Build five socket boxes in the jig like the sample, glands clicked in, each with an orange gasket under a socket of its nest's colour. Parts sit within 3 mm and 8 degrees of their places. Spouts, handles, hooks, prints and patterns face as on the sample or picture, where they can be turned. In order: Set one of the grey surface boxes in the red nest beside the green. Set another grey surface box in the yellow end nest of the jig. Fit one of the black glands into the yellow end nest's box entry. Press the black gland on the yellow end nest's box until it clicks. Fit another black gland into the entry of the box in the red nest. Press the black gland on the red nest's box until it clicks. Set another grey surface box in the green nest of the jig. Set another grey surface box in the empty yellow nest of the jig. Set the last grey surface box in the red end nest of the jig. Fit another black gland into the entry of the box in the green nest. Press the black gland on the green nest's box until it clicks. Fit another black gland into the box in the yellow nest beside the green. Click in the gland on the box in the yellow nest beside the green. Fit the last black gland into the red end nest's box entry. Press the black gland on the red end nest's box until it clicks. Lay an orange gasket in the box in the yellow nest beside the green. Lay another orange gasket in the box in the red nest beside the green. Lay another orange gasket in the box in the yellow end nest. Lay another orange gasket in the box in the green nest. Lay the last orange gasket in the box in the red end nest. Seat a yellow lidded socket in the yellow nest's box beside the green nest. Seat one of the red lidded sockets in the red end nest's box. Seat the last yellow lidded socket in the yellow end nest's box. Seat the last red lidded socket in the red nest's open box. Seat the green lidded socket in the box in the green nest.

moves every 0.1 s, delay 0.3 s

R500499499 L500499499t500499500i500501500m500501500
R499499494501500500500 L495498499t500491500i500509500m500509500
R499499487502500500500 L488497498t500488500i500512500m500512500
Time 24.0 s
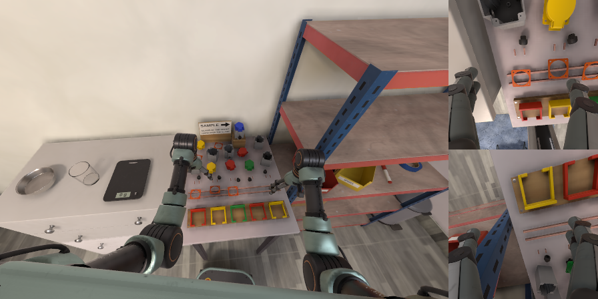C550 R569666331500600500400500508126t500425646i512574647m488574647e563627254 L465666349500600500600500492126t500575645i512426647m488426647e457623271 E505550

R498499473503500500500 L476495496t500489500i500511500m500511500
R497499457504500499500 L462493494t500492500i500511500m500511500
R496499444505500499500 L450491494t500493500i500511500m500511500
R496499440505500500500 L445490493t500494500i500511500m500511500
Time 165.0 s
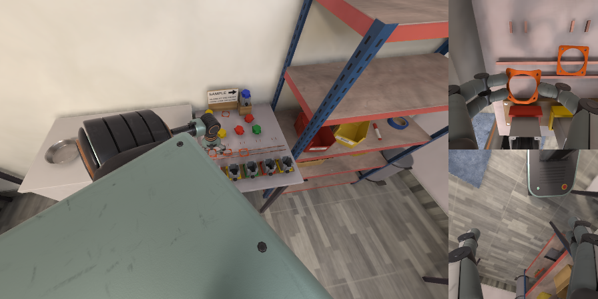C557 R565672203501600500437500578126t500425646i512574647m488574647e509609147 L485682361498600500599502510038t500528630i512472631m488472631e423605318 E551557

L536488468500498499500
L536491466500497500500
L532494470500497500500
L524498477
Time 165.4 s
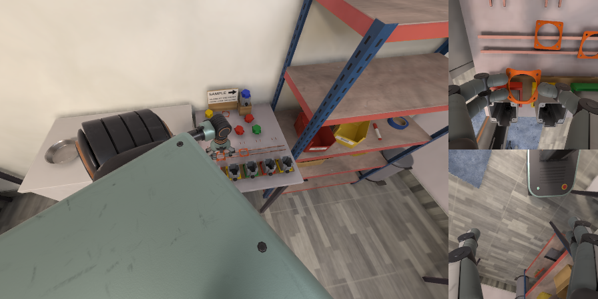C557 R565672203501600500437500578126t500425646i512574647m488574647e509609147 L499676350499600500599501513038t500528630i512472631m488472631e431615309 E551557

L515501485t500500499
L508503492
L503503497
L500502499
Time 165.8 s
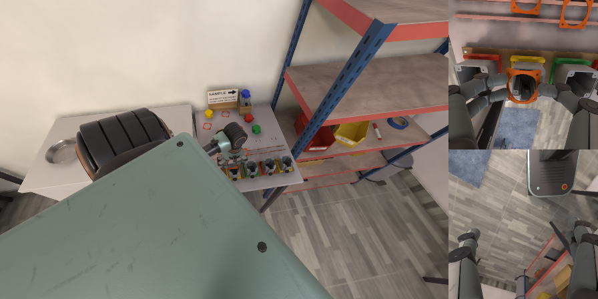C557 R565672204501600500437500578126t500425646i512574647m488574647e508609147 L509675340499600500599501516038t500528630i512472631m488472631e444624297 E551557

L500501500500499499500
hold
Lt500500501
L499499499
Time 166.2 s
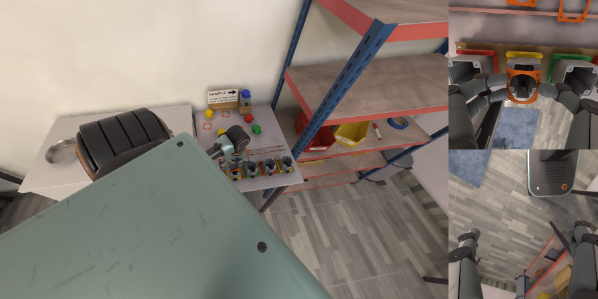C557 R565672203501600500437500578126t500425646i512574647m488574647e509609147 L511676339500600500599500516039t500528629i512472631m488472631e445625295 E551557

L499501499
L500506500
L500508500
L500505500
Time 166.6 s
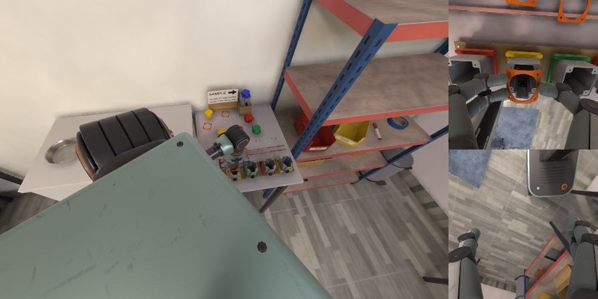C557 R565672203501600500437500578126t500425646i512574647m488574647e509609147 L510676339500600500599500516039t500529630i512472631m488472631e445625295 E551557

L500502499
hold
Lt500500499
hold
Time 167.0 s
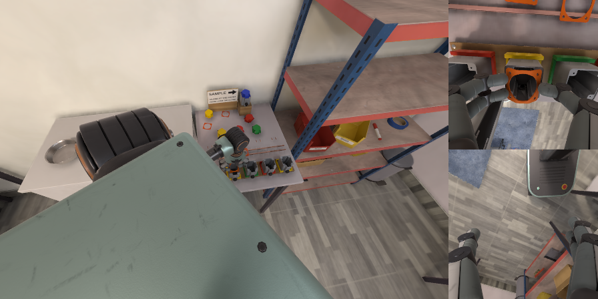C557 R565672203501600500437500578126t500425646i512574647m488574647e509609147 L511679339500600500599500516039t500529630i512472631m488472631e445625294 E551557

hold
Lt500504500i500497500m500497500
Lt500507502i500494502m500493502
L500499500t500507502m500493502
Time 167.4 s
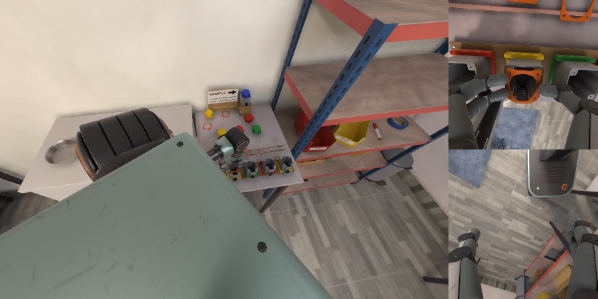C557 R565672203501600500437500578126t500425646i512574647m488574647e509609147 L511679339500600500599500516039t500529629i512472631m488472631e445625294 E551557

Lt500504502m500496502
Lt500500501
hold
L500498500m500501500
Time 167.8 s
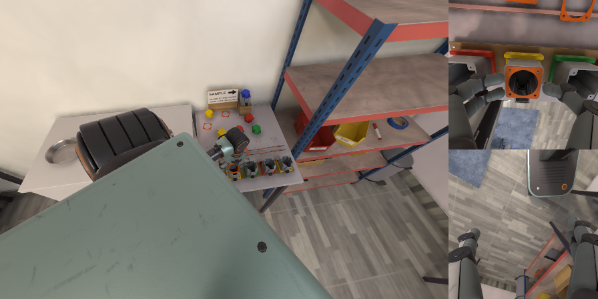C557 R565672203501600500437500578126t500425646i512574647m488574647e509609147 L511679339500600500599500516052t500536631i512467633m488466633e445625294 E551557

L500494500
L499490500499500500500
L498492507498501500500
L497497516496501500500
L494505529492502499500
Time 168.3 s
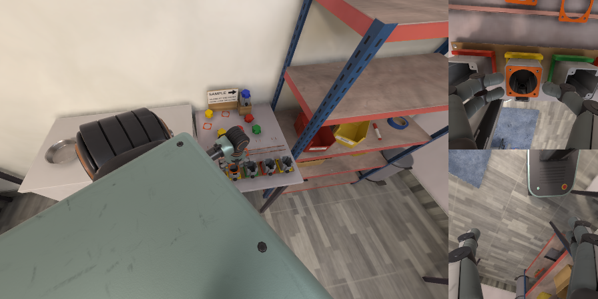C557 R565672203501600500437500578126t500425646i512574647m488574647e509609147 L510676339500600500599500516051t500534632i512467633m488466633e445625295 E551557

L490511541489502499500
L489514548488502499500
L489516547488502498500
L491515539490502498500
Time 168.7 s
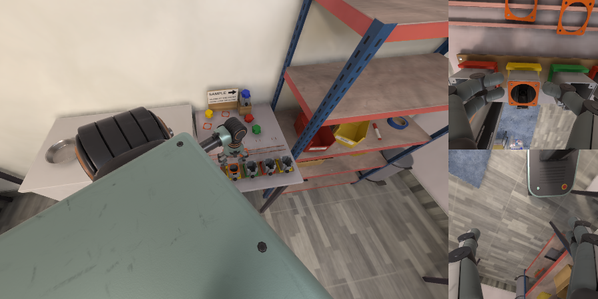C557 R565672204501600500437500578126t500425646i512574647m488574647e509609147 L508678351500599489599501514051t500534632i512467633m488467633e444620311 E551557

L492513531493502499500
L495511520496501499500
L496509511497501500500
L498506504
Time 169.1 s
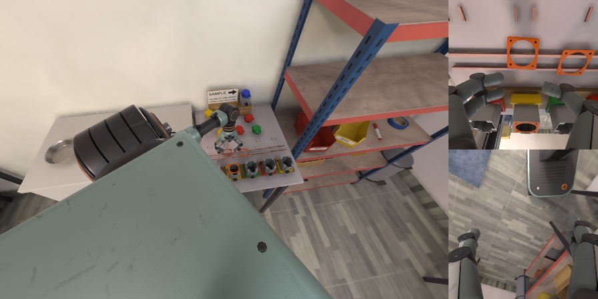C557 R565672203501600500437500578126t500425646i512574647m488574647e509609147 L504685368502596473599501511051t500534632i512467633m488467633e452615324 E551557

L499503501500500500500
hold
hold
hold
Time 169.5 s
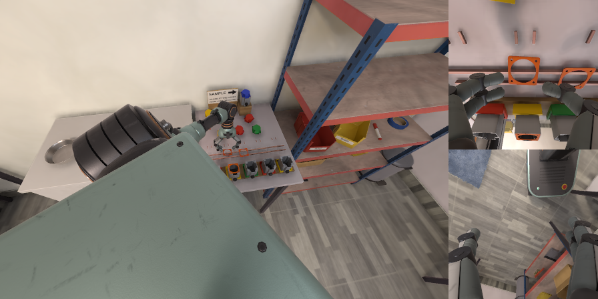C557 R565672203501600500437500578126t500425646i512574647m488574647e509609147 L503688372502595470600501510051t500534632i512467633m488467633e456614327 E551557

hold
L500505501
L500511502
L501514499
L501512497
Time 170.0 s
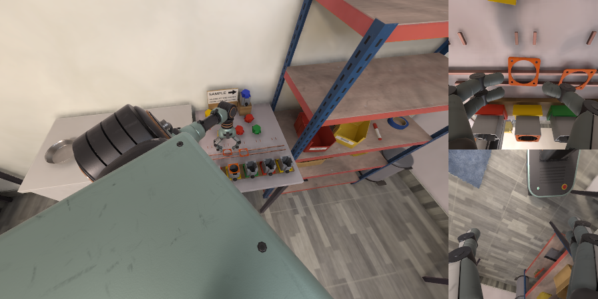C557 R565672203501600500437500578126t500425646i512574647m488574647e509609147 L503689372502595470599501510051t500534632i512467633m488467633e457614327 E551557

L500509497501500500500
L499504497
hold
hold
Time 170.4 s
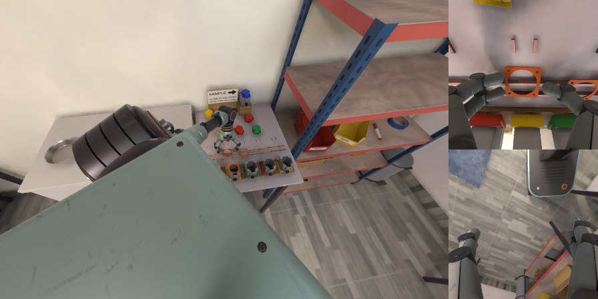C557 R565672203501600500437500578126t500425646i512574647m488574647e509609147 L503695372503595470600500510050t500534631i512467633m488467633e460614326 E551557

Lt500496499i500504498m500504498
Li500505498m500505498
Lt500496499
Li500503499m500503499
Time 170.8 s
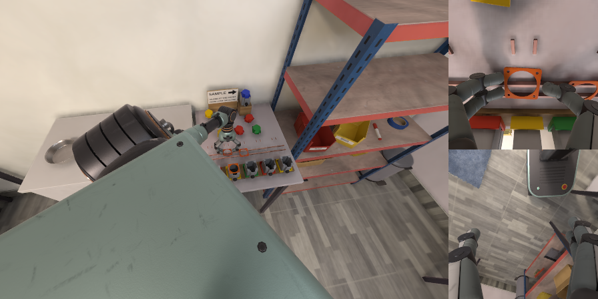C557 R565672203501600500437500578126t500425646i512574647m488574647e509609147 L503695372503596471599500510049t500534631i512467632m488467633e459615326 E551557

Lt500503501i500501499m500501499
Lt500501501i500502499m500502499
L500498499t500497499i500505499m500505499
L500492499t500496498m500506499
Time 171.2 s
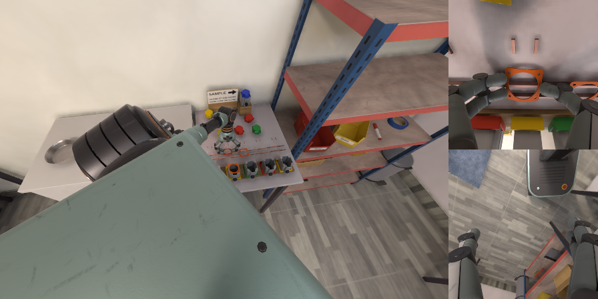C557 R565672203501600500437500578126t500425646i512574647m488574647e509609147 L503695372503596471599500510042t500531630i512471630m488472631e459615326 E551557

L501485499
L504480497501500500500t500497499i500503500
L508478495502500500500t500499500
L517479490503499500500m500501500
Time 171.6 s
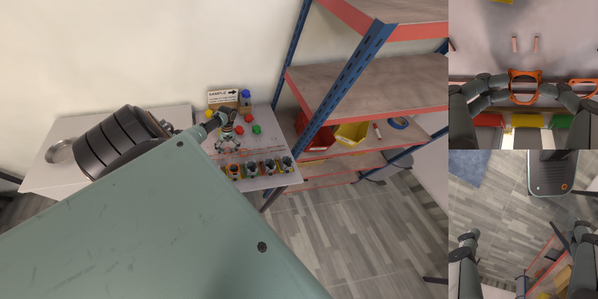C557 R565672203501600500437500578126t500425646i512574647m488574647e509609147 L503692371503596471600500510035t500528628i512476630m488476630e458615326 E551557

L528480485504499500500m500501500
L539482479506499501500
L548484475508498501500t500499501
L553485473508498501500
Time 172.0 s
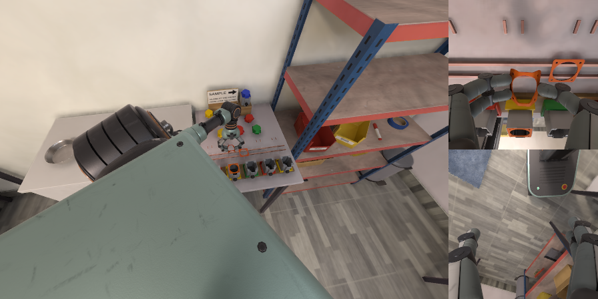C557 R565672203501600500437500578126t500425646i512574647m488574647e509609147 L511683368503597475599500511033t500528629i512477630m488477630e457616323 E551557

L552487473508499501500i500501501m500501501
L553489472509499501500t500499500
L550491474509498501500
L541493478507498501500i500501500m500502500
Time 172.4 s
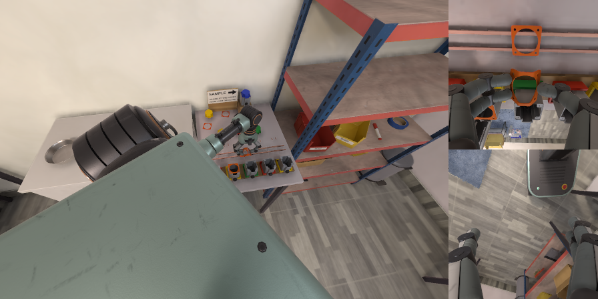C557 R565672203501600500437500578126t500425646i512574647m488574647e508609147 L533677357502599487599500513032t500527630i512477630m488477630e473622312 E551557

L530496484505499501500t500499500
L519500490503500500500i500501500
L510502494502500500500t500498500i500501500
L505502496
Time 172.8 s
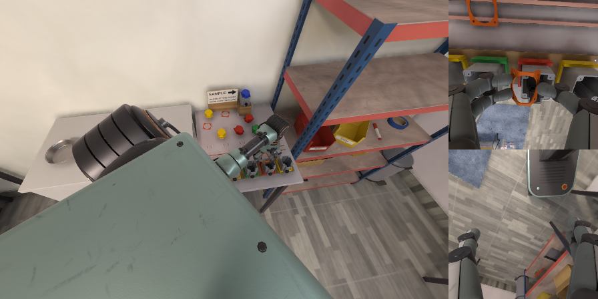C557 R565672204500600500437500578126t500425646i512574647m488574647e508609147 L551675348500600498599501516031t500527630i512478631m488479631e490622300 E551557

L501501498i500501500
L500500499t500499499m500501500
Li500501500
hold
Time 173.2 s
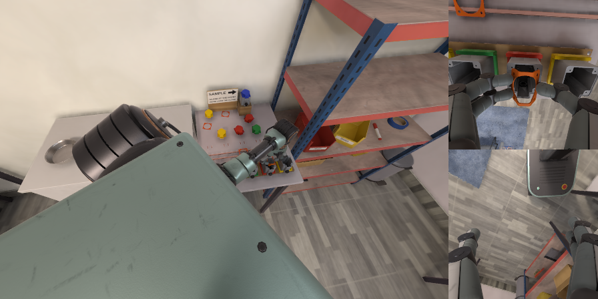C557 R565672203500600500437500578126t500425646i512574647m488574647e508609147 L555676346499600500599501516029t500526630i512479631m488479631e493622298 E551557

Lt500499500i500501500m500501500
hold
Li500501500
L498499500t500499500m500501500
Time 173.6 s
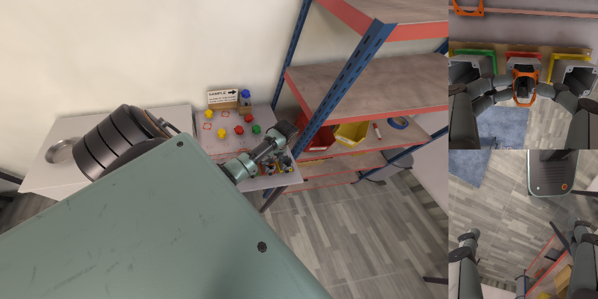C557 R565672203500600500437500578126t500425646i512574647m488574647e508609147 L555676346500600499599500516028t500525629i512479631m488479631e493622298 E551557

Li500501500
Lm500502500
hold
Lm500501500
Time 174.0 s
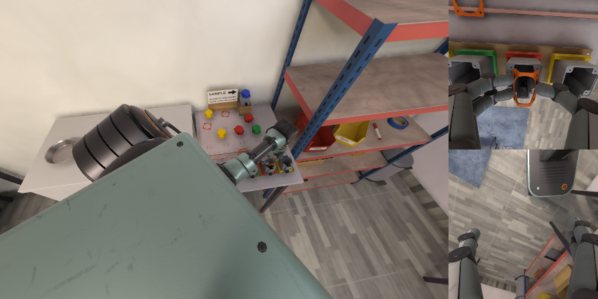C557 R565672203500600500437500578126t500425646i512574647m488574647e508609147 L555676347500600499599500516027t500525629i512480631m488480631e493622298 E551557

Lt500498500i500501500m500501500
L499501499
L499505499
L499507500i500502499
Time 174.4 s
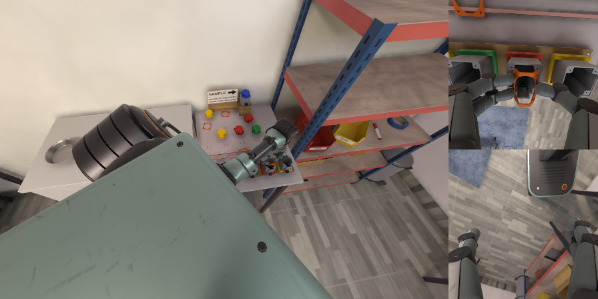C557 R565672203500600500437500578126t500425646i512574647m488574647e508609147 L555676347500600499599500516027t500524630i512480631m488481631e493622298 E551557

L499505500m500501499
L499502500m500502499
Lt500499499i500501500
hold
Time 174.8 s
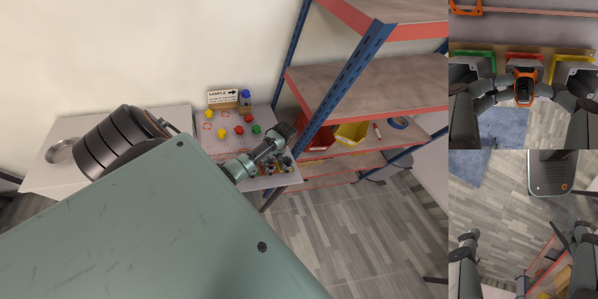C557 R565672203500600500437500578126t500425646i512574647m488574647e508609147 L555678347500600499599501516025t500523630i512481630m488481631e493622298 E551557

Lm500501500
Lt500499500i500501500
hold
Lt500501500i500499500m500499500
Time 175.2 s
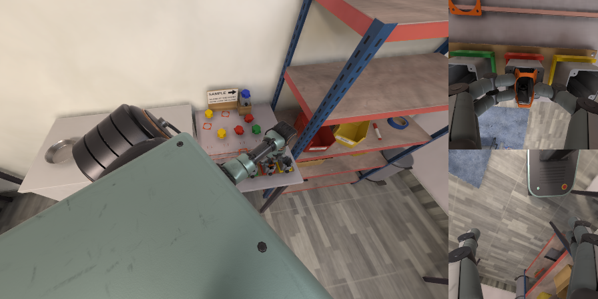C557 R565672203500600500437500578126t500425646i512574647m488574647e508609147 L555679347500600499599500516023t500523629i512482630m488482630e492622298 E551557

Lt500502500i500498500m500498500
Lt500503500i500496500m500497500
Lt500504500i500496500m500496500
Lt500508500i500491500m500490500
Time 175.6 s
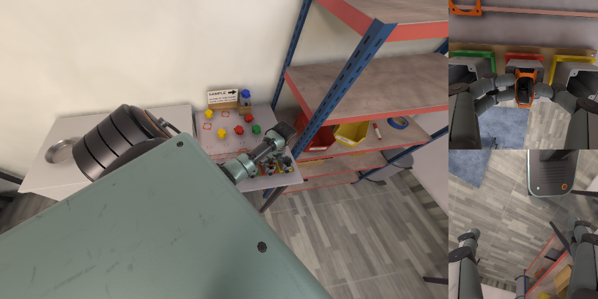C557 R565672203500600500437500578126t500425646i512574647m488574647e508609147 L555679347500600499599500516025t500524629i512481631m488481631e492622298 E551557

Lt500513504i500488502m500484502
Lt500512505
Lt500507503i500494501m500494501
Lt500499499
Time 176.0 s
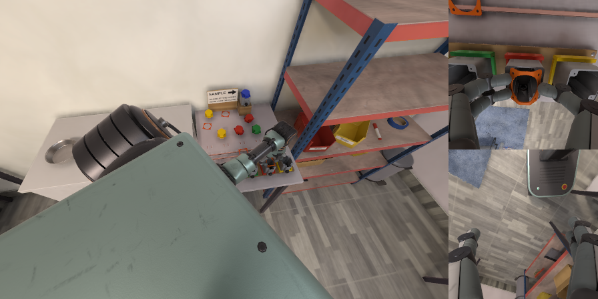C557 R565672203500600500437500578126t500425646i512574647m488574647e508609147 L555679347500600499599500516043t500532630i512473631m488472631e492622298 E551557

L499498499t500496498
Lm500501500
L499494499t500498499m500501500
L499488499
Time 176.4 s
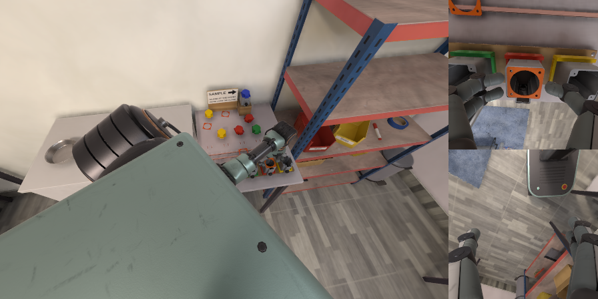C557 R565672203500600500437500578126t500425646i512574647m488574647e508609147 L555679347500600500599500516053t500537632i512467632m488465632e492622298 E551557

L496487502
L491489506
L482496514
L471505525
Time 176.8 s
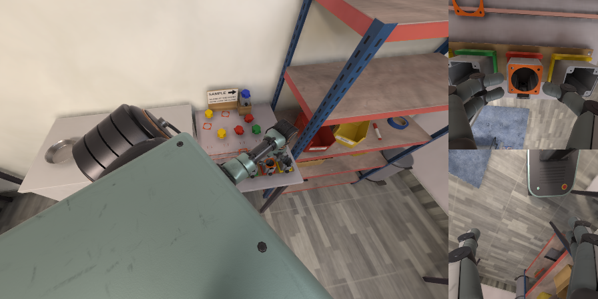C557 R565672203500600500437500578126t500425646i512574647m488574647e508609147 L554675347500600500599500516051t500535631i512467632m488466632e492622298 E551557

L461514532500500501500
L455519536
L458520534
L465519528
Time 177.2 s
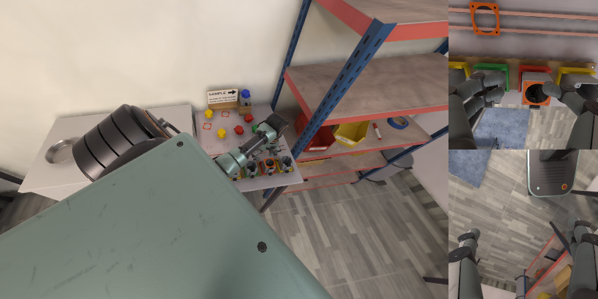C557 R565672203500600500437500578126t500425646i512574647m488574647e508609147 L543677357499600500599501516051t500535631i512467632m488466632e483623306 E551557

L476515520
L484511512501500501500
L492507505
L497504502
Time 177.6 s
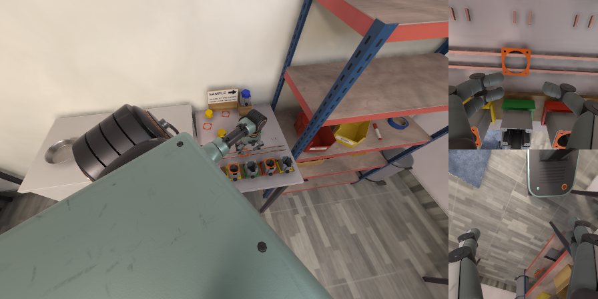C557 R565672203501600500437500578126t500425646i512574647m488574647e509609147 L528685369499600499599501516051t500535631i512467632m488466632e472621314 E551557

L499502500
hold
hold
hold
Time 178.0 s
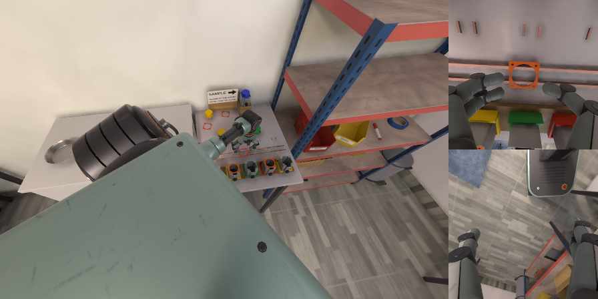C557 R565672203501600500437500578126t500425646i512574647m488574647e508609147 L526688371498600500599502516051t500535631i512467632m488466632e471621315 E551557

hold
hold
L500499499
hold
L500499499
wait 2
L500505499
L500512499
L500514499
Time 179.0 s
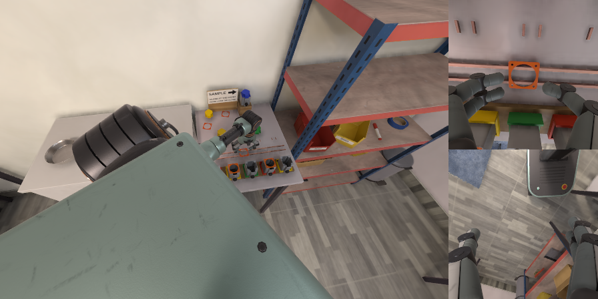C557 R565672203501600500437500578126t500425646i512574647m488574647e509609147 L526688371498600500599502516051t500535631i512467632m488466632e471621315 E551557

L500512499
L499508499
L499504500
hold
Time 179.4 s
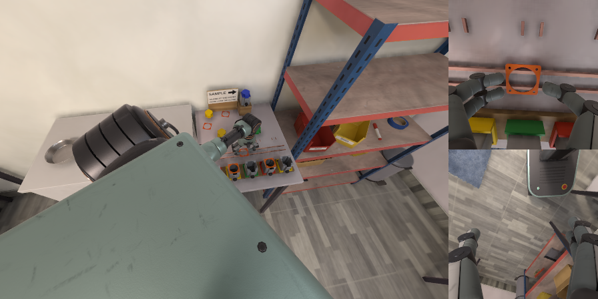C557 R565672203501600500437500578126t500425646i512574647m488574647e509609147 L526694371498600500599502516051t500535631i512467632m488466632e473621315 E551557

hold
hold
hold
Lt500496498i500504498m500505498
Lt500495498i500505498
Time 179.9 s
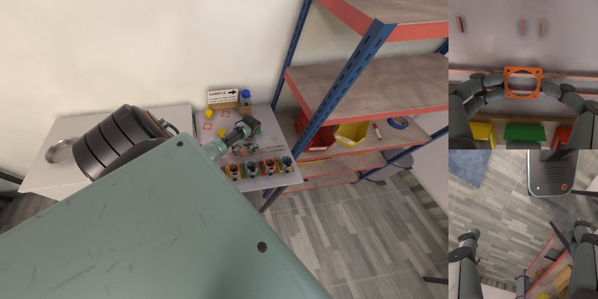C557 R565672203501600500437500578126t500425646i512574647m488574647e509609147 L526695371498600500599502516051t500535631i512467632m488466632e473621315 E551557

Lm500505499
Li500503500m500503500
Lt500502501i500501500m500501500
Lt500501501i500502499m500501499
L499498499t500496499i500505499m500504499
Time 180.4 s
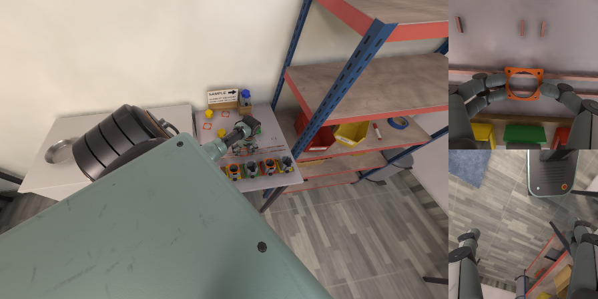C557 R565672203501600500437500578126t500425646i512574647m488574647e509609147 L526695371498600500599502516042t500530629i512471630m488471631e473621315 E551557

L499492499t500495498
L500485499m500504499
L504479497i500503500m500503500
L509476495t500499500
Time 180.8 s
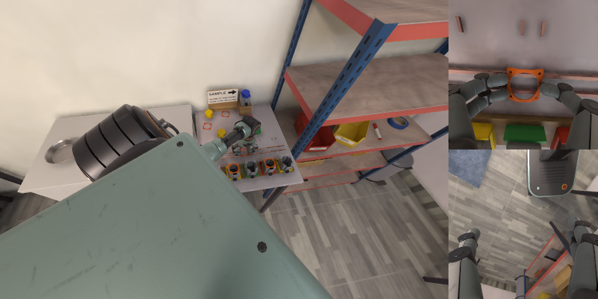C557 R565672203501600500437500578126t500425646i512574647m488574647e508609147 L526694371498600500599502516037t500529629i512475630m488474630e473621315 E551557

L519477491
L529478487500500499500
L540480482m500501500
L547481480
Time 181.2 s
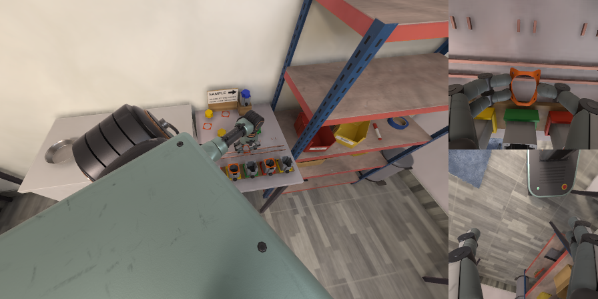C557 R565672203501600500437500578126t500425646i512574647m488574647e509609147 L531685369498600500599502516033t500527629i512477630m488477630e475621314 E551557

L551483477
L552485477i500501500
L553487476500500499500
L550490478
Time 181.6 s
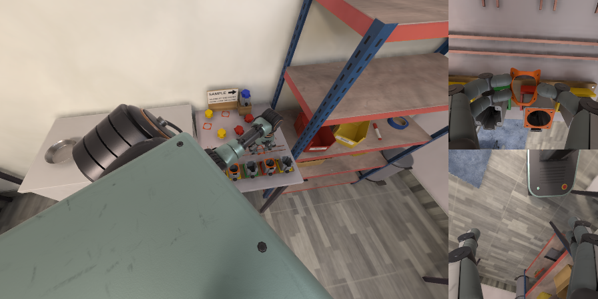C557 R565672203501600500437500578126t500425646i512574647m488574647e508609147 L550677361499600500599501516032t500527629i512477630m488477630e490619309 E551557

L538496482
L530499486
L518503492
L509505496
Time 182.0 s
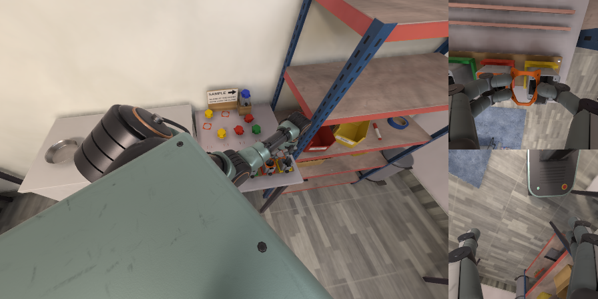C557 R565672203500600500437500578126t500425646i512574647m488574647e508609147 L571673352499600500599501516032t500527629i512478630m488477630e507612305 E551557

L503505498500500499500
L500502499
hold
L498500500
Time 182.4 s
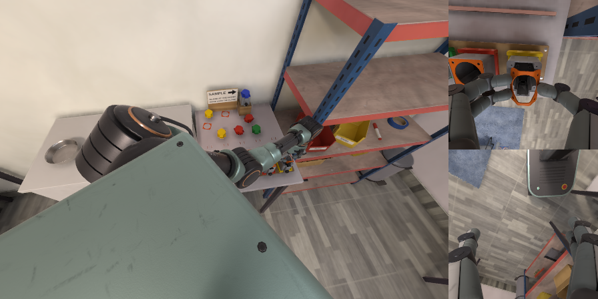C557 R565672203500600500437500578126t500425646i512574647m488574647e508609147 L577675349499600500599501516032t500527629i512478630m488477630e512609305 E551557

hold
hold
hold
hold
hold
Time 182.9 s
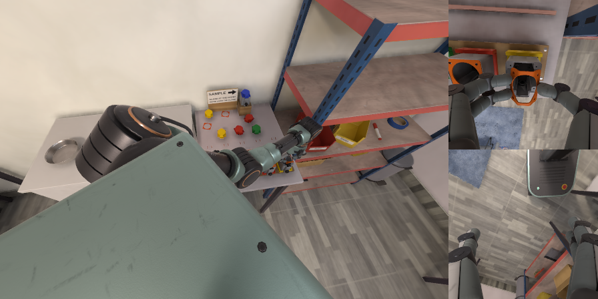C557 R565672203500600500437500578126t500425646i512574647m488574647e508609147 L577676349500600500599500516032t500527629i512478630m488477630e511610305 E551557

L498499500
hold
L499499500
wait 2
L499503500
L499507500
L499506500
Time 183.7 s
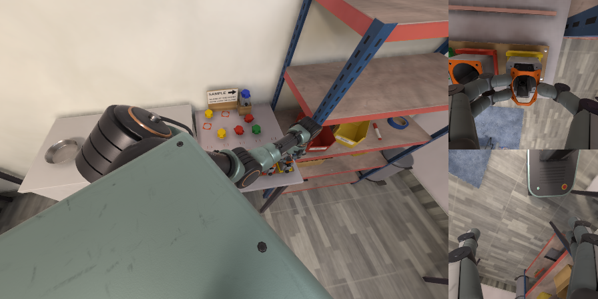C557 R565672203500600500437500578126t500425646i512574647m488574647e508609147 L577676350500600500599500516032t500527629i512478630m488477630e511610305 E551557

L499503500
hold
L499500499
hold
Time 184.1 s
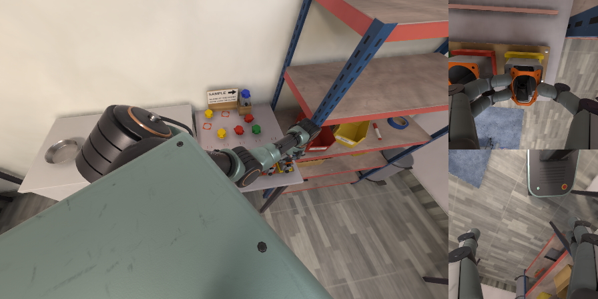C557 R565672203500600500437500578126t500425646i512574647m488574647e508609147 L577678350500600500599500516032t500527629i512478630m488477630e512609306 E551557

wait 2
L499499500
Lt500501500i500499500m500499500
Lt500503500i500498500m500498500
Lt500504500i500496500m500496500
Lt500505500i500495500m500495500
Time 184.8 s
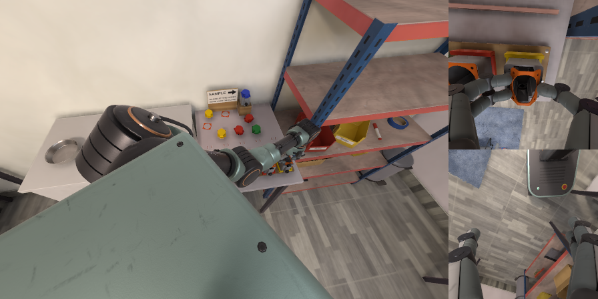C557 R565672203500600500437500578126t500425646i512574647m488574647e508609147 L577679350500600500599500516032t500527629i512478630m488477630e512609306 E551557

Lt500507503i500490502m500492502
Lt500507504i500490502m500493502
Lt500502502i500494502
Li500499501
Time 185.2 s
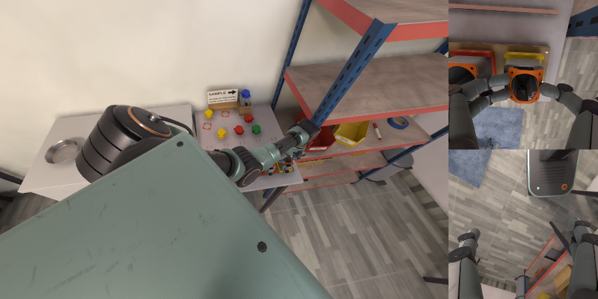C557 R565672203500600500437500578126t500425646i512574647m488574647e508609147 L577679350500600500599500516042t500532629i512473630m488473630e512609306 E551557

Lt500498499
L499498499i500501500
L499496499
L499493500500501500500
